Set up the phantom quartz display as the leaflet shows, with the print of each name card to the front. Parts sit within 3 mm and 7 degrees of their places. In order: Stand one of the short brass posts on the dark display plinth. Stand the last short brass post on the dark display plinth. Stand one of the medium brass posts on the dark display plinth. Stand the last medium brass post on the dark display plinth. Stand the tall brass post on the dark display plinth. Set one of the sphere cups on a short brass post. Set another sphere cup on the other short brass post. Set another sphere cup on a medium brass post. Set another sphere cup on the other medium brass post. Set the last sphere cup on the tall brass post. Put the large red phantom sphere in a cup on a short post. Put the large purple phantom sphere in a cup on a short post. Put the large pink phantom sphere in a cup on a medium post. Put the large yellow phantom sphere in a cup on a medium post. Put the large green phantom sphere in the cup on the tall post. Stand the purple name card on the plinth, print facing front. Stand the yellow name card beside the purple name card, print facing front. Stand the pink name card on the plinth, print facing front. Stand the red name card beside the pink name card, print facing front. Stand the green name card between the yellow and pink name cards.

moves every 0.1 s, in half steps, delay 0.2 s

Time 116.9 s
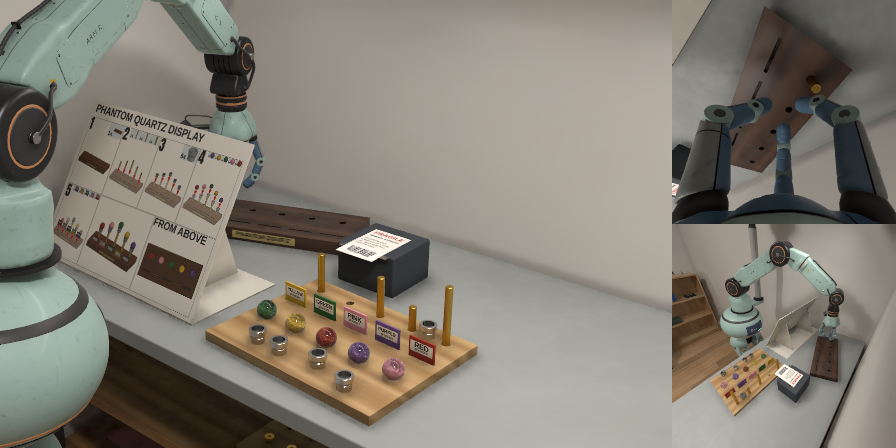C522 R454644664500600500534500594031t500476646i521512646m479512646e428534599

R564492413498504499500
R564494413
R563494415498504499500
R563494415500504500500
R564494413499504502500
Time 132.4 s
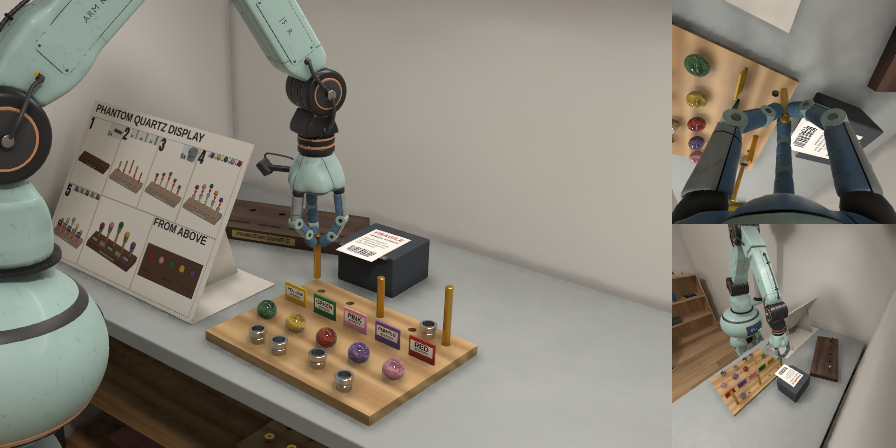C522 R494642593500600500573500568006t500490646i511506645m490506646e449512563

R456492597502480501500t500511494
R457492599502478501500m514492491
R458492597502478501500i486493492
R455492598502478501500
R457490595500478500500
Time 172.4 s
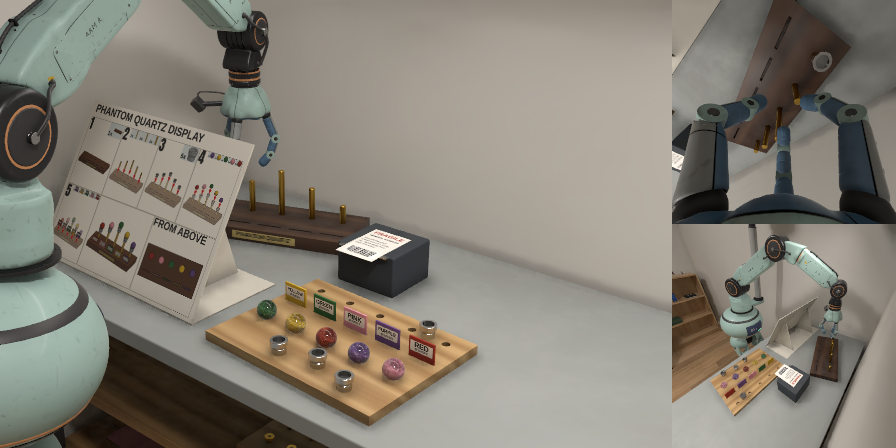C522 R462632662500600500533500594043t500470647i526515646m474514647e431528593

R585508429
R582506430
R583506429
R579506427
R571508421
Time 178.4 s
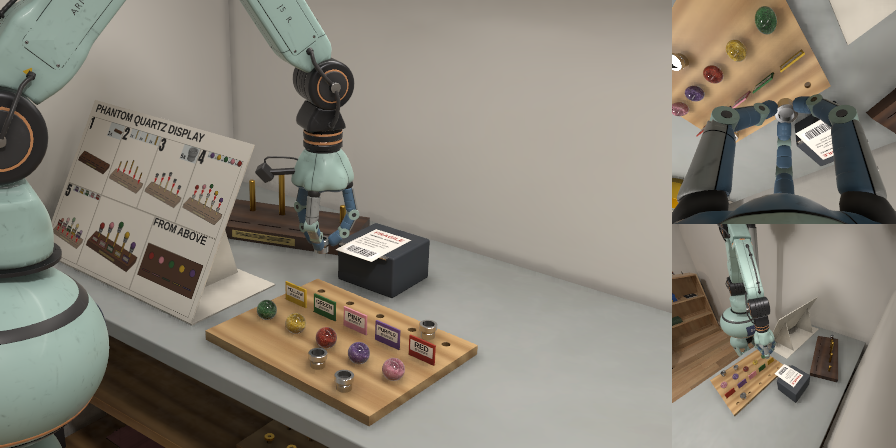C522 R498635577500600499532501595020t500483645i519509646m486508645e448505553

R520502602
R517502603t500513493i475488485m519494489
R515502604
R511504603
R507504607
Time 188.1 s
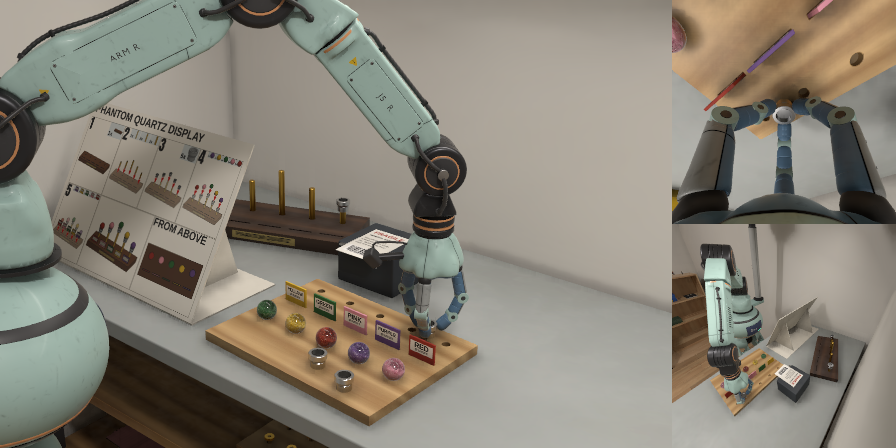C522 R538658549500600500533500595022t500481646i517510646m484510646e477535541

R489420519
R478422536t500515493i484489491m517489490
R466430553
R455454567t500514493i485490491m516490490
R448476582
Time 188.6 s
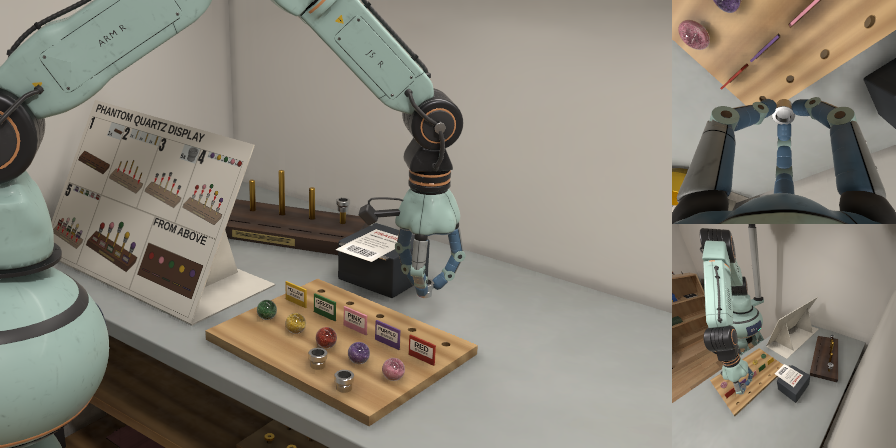C522 R535640554501600500533499595021t500481646i516510645m484510646e469523543

R444490589
R444494589
R442496590
R444498586
R443496588
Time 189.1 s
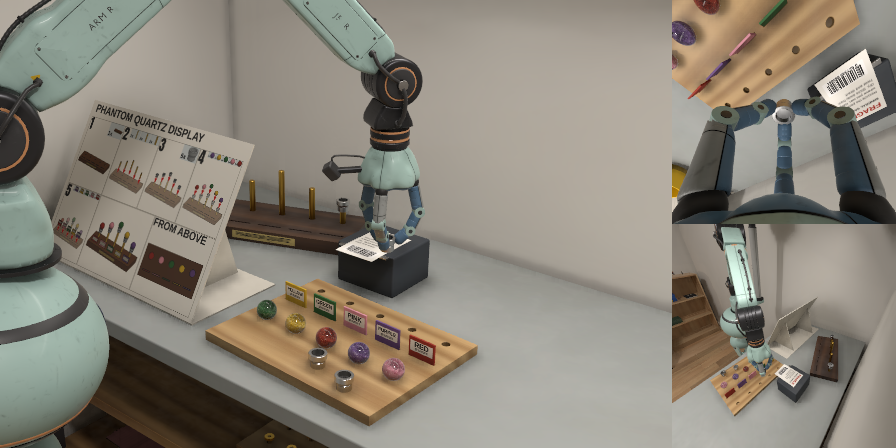C522 R521633576501600500533500595021t500481646i516509645m485510645e459515553

R444496589
R443496588t500515493i484490491m515489491
R443496588
R443496588
R442498590
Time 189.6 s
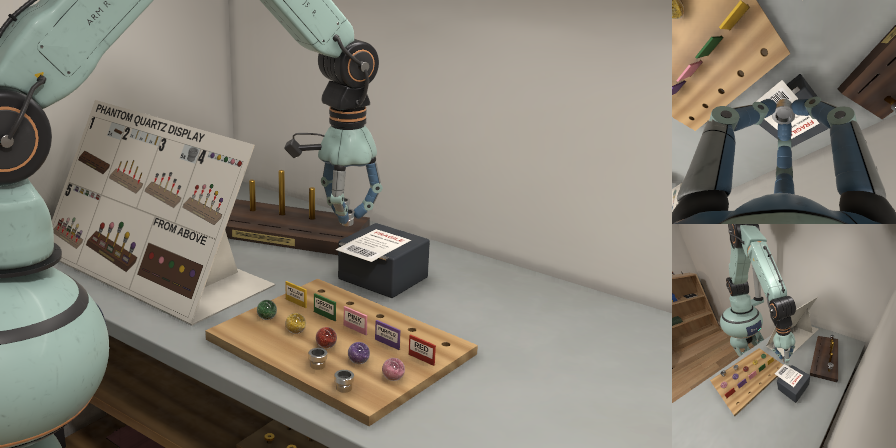C522 R505632600500600500533500594021t500481646i516509645m485510645e451514564

R443498588
R443496588
R444496586
R443496588
R442498590
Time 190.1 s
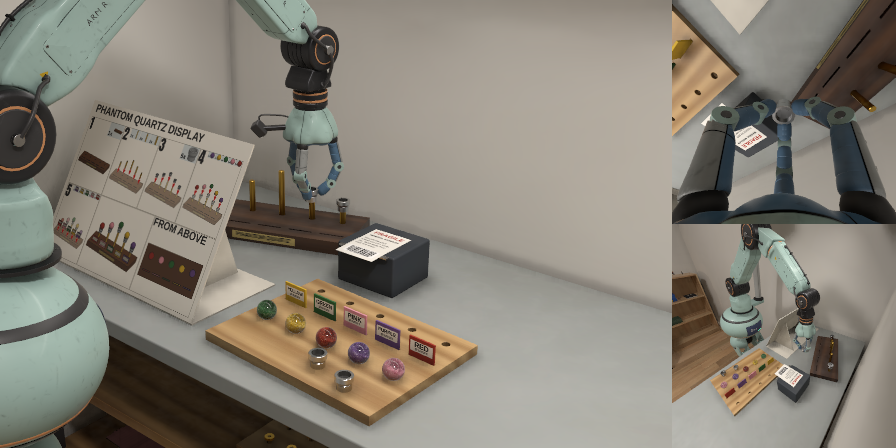C522 R490631624500600500533500595021t500481646i516509645m485510645e443516575

R442496590
R443498588i485490492m514488492
R443496588
R444498586
R448502582
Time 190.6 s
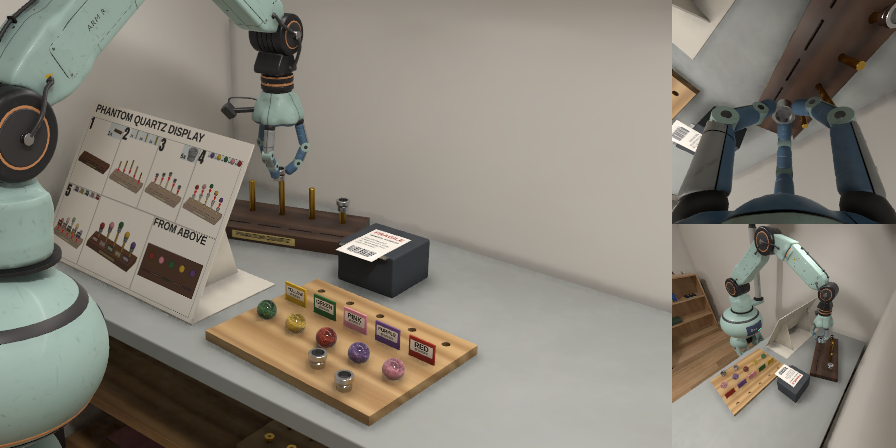C522 R474631649500600500533500595021t500481646i516509645m485509645e436523586

R457508568
R466512553t500514493i487490492m514489491
R482522529
R493528510
R499520502
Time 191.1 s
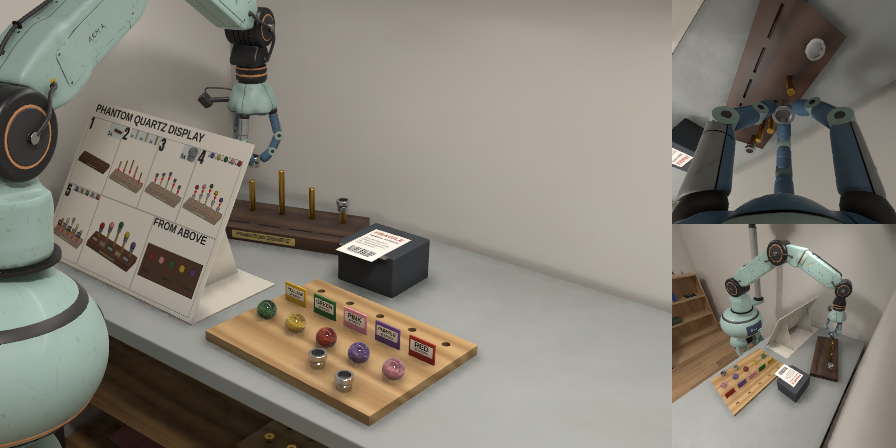C522 R462632669500600500533500595021t500481646i516510646m484509646e431534597

hold
hold
Rt500516492i486490492m515489491
hold
hold
R501508498496500500500
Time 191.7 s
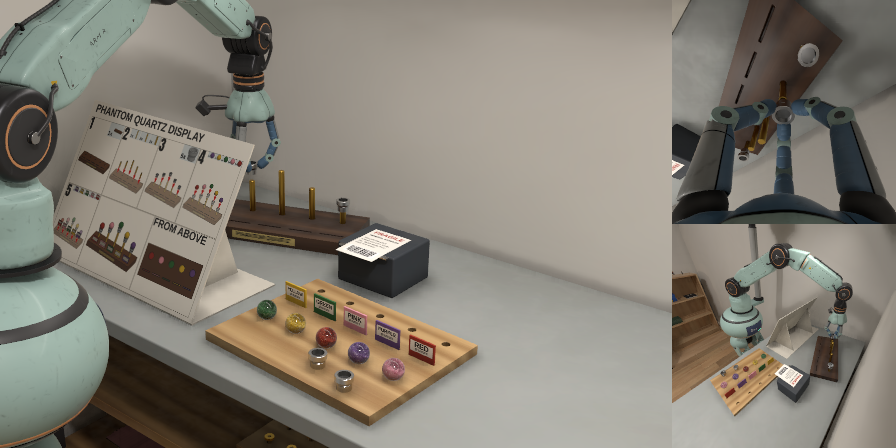C522 R461636671500600500533500595021t500481646i516509645m484509646e431536598

R501516498491500500500
R500518500
R500514500
R500512500
R500512500
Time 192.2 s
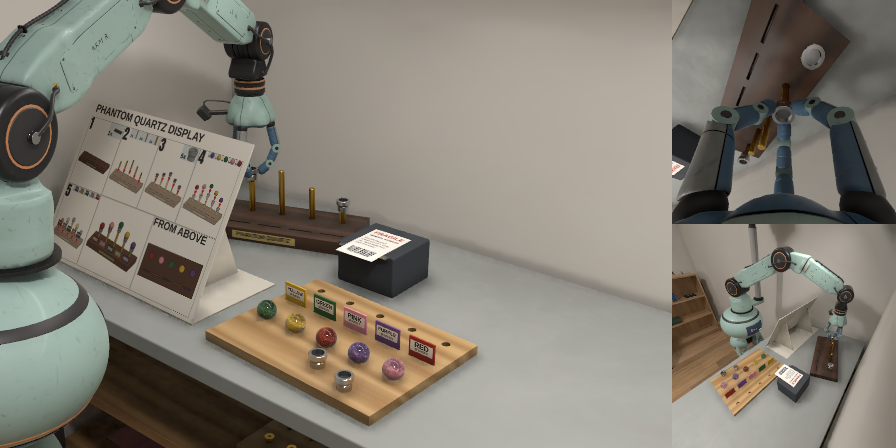C522 R461639670500600496533504594021t500481646i516509645m484509646e431540600

R500512500
R500510500
R500506500
hold
hold
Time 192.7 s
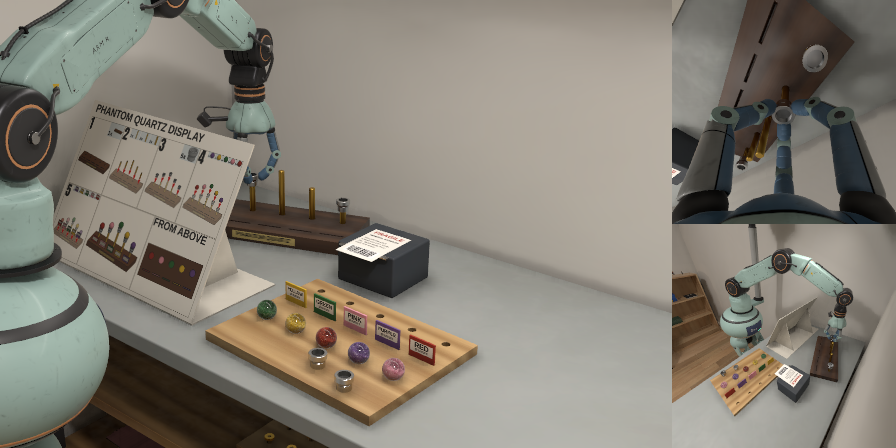C522 R461642670500600496533504594021t500481646i516509645m484509646e431541601

hold
Rt500512495i490492495m511491494
Rt500504498i496497498m504497498
Rt500499500i501501500m499501500
Rt500497500i503502500m497502500
Rt500495500i504502500m496502500
Rt500490500i509505500m491505500
Rt500492500i507504501
Rm495503501
Rt500499500
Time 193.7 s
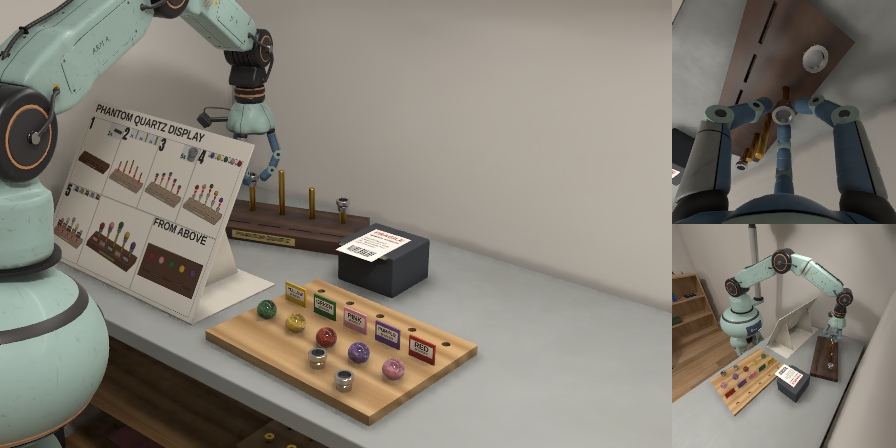C522 R461642670500600496533504594033t500474647i521512646m479512646e431542601

R500498500
hold
R500496500
R500490500
R501474498
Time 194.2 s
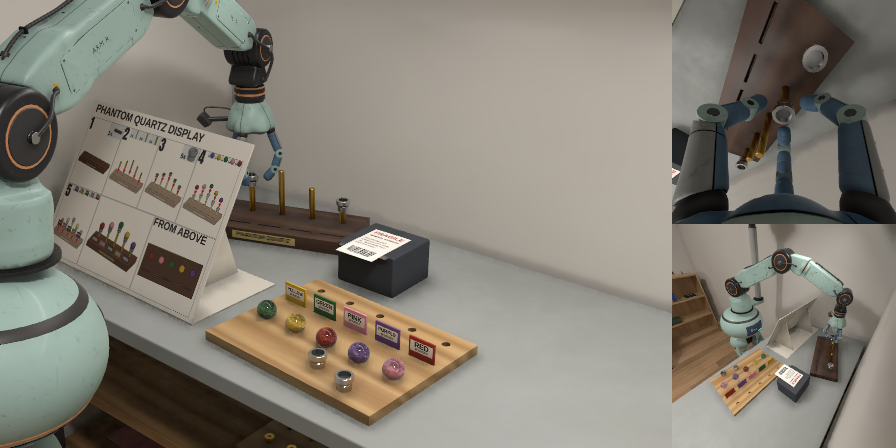C522 R461642670500600496533504594044t500470647i525515647m474515647e431541601

R503458493
R517456475
R530466450
R544482430
R553492417
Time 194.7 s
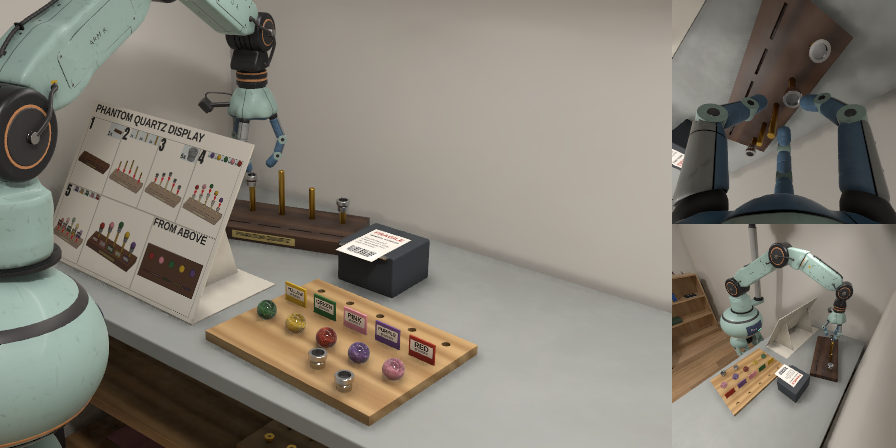C522 R463633666500600496533503594044t500470647i526515647m474515647e431535598

R556500411
R556504409
R556506409500500500500
R556508409
R557506408
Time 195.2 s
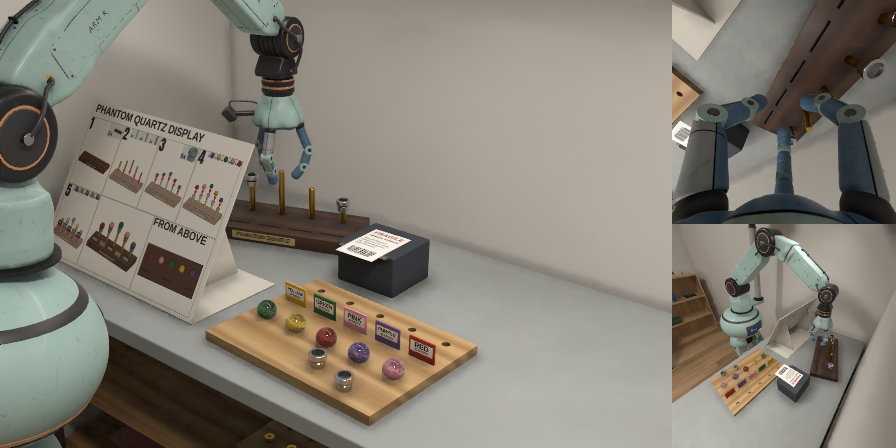C522 R478632643500600497533503595044t500470647i526515647m474515647e438523586

R556506409
R555506409500500500500
R554506406
R548506403
R542506403
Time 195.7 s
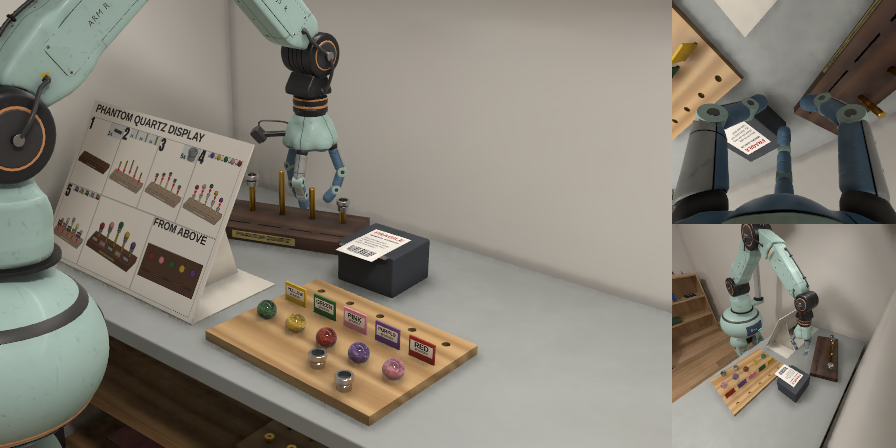C522 R493634617500600498532502595044t500470647i526515647m474515647e445517574

R537506400
R531508397501500498500
R526506395
R520506397
R514506396
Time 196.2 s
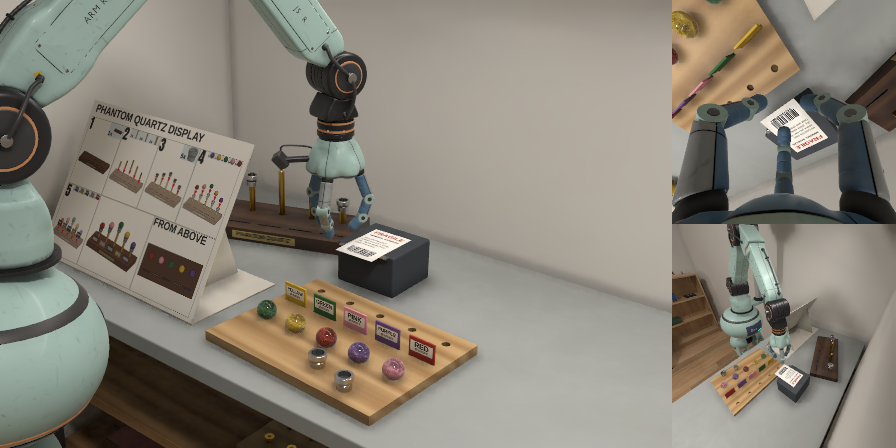C522 R503636589500600499533501595044t500470647i526515647m474515647e451512561

R509506393
R504506393500500500500
R502508394
R502506393
R502506394
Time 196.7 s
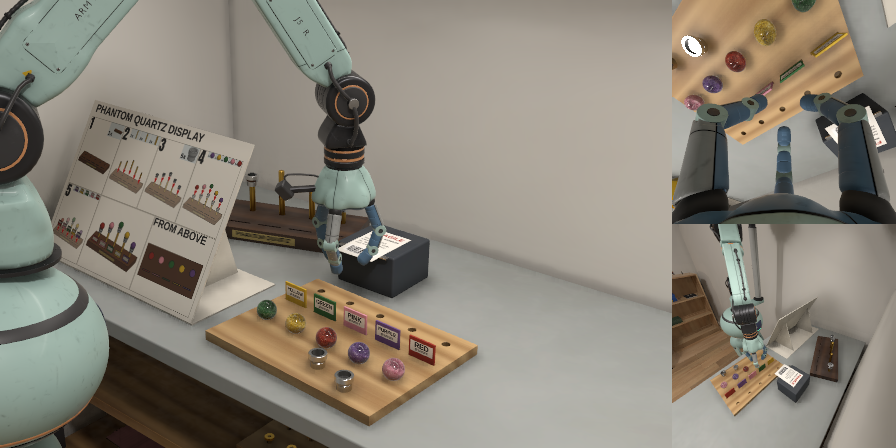C522 R505638560500600500532500595044t500470647i526515647m474515647e453508548

R502506394
R502508394500500500500
R502512394
R502516397
R501526414
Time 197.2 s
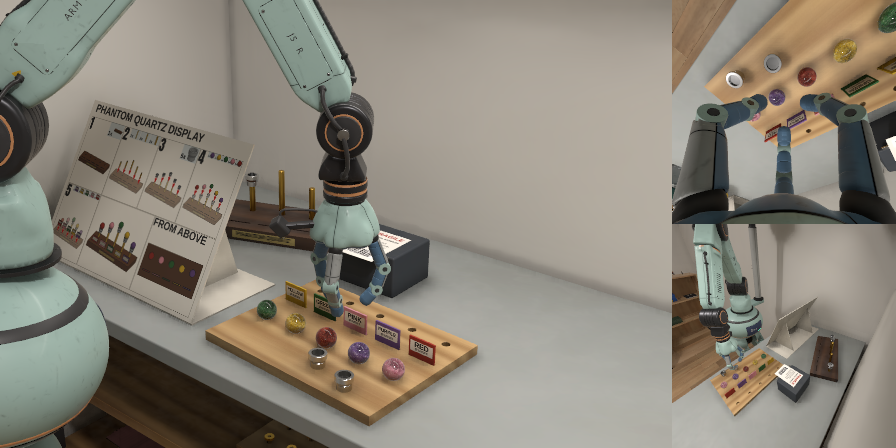C522 R505640530500600501532499595044t500470647i526515647m474515647e456506534

R501538436
R501544465
R500544487
R499526497
hold
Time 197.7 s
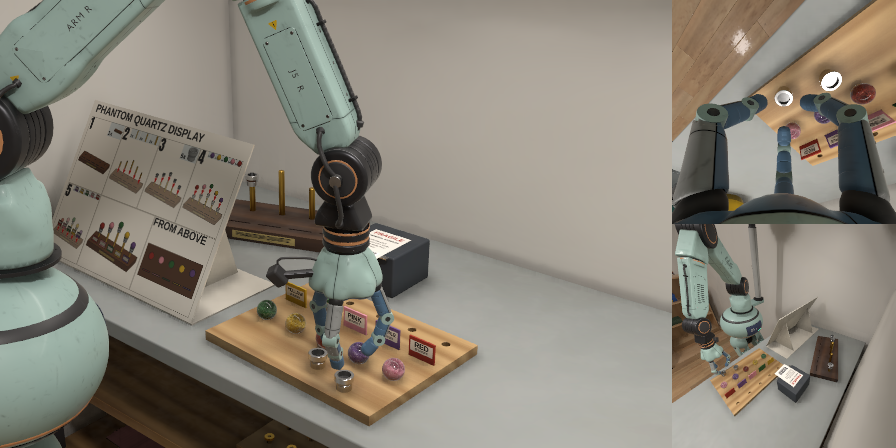C522 R506649513500600501532500595044t500470647i526515647m474515647e463512523

R499500502
hold
hold
hold
R500510500
R501520503
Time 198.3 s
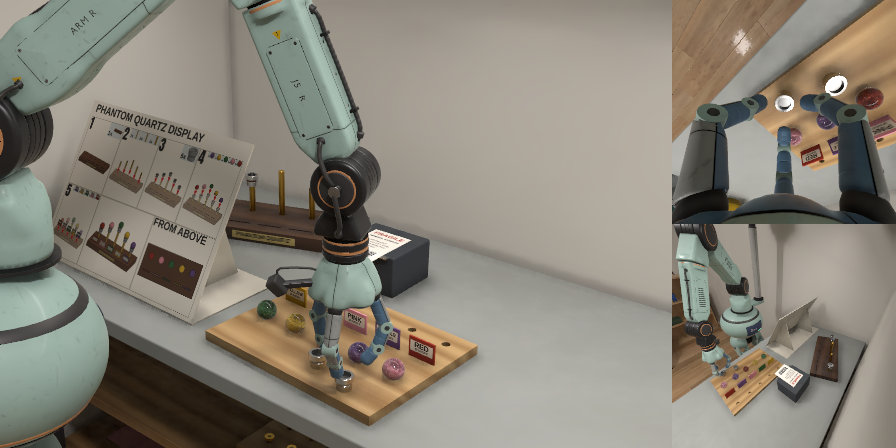C522 R506652513500600500532500595044t500470647i526515647m474515647e465514523

R501524503
R499524502
R500518500
R500514500
hold
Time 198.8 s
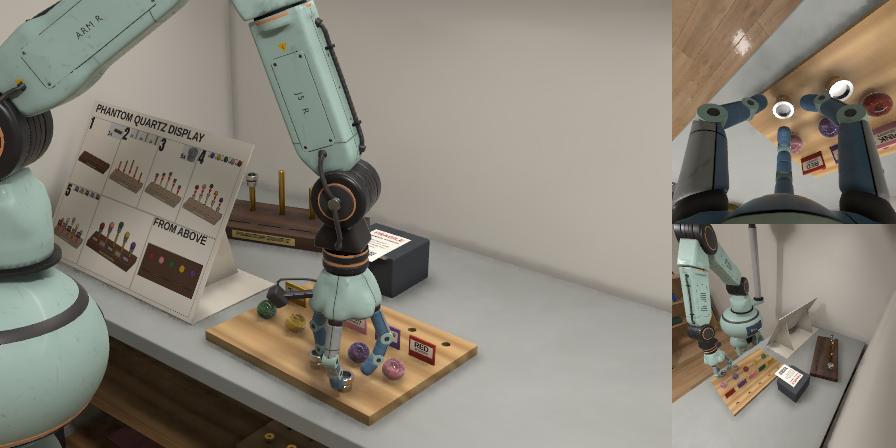C522 R506656513500600500532500595044t500470647i526515647m474515647e468517523

R500502500
hold
hold
Rt500512500i490494500m510494500
hold
Rt500504499i494496498m506496498
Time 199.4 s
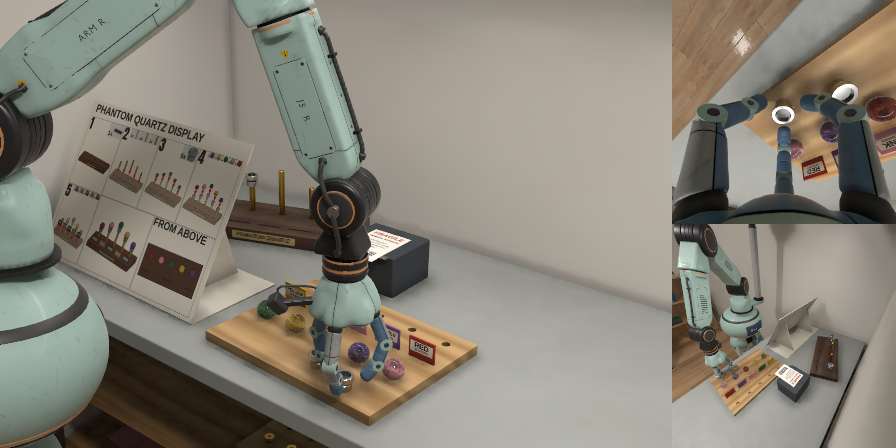C522 R506658513500600500532500595043t500470647i525515647m474515647e469518523

Rt500514494i482489490m519489490
Rt500517492i478488487m522487487
Rt500522489i474486483m526485483
R501490503t500523488i471484481m528484481
R500470509t500521488i472484481m528485481
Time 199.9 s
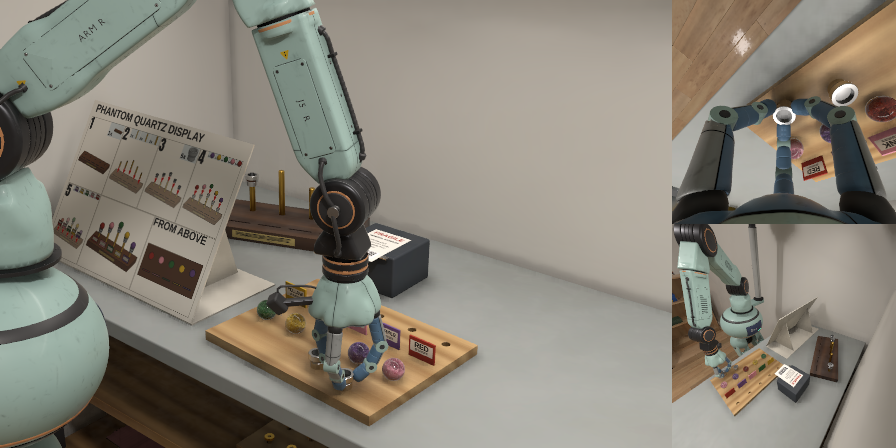C522 R506658513500600500532500595021t500481646i516509645m484509645e469518523

R501456529t500520489i473484482m527488483
R502454561t500518490i475483483m524491485
R503462586t500517491i476484484m524492486
R505472602t500516492i477484485m523493488
R506478605m522493488
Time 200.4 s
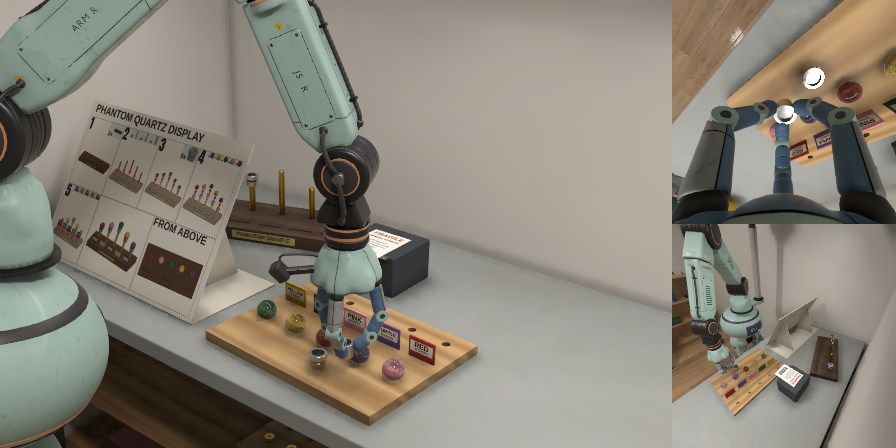C522 R506649523500600500533500595019t500483645i517510646m485506645e464513528

R505482606i477485485
R506482609t500515493i477485486m521492489
R504484608i477486486m520493489
R503482606
R501482609t500514493i478487487m519494490
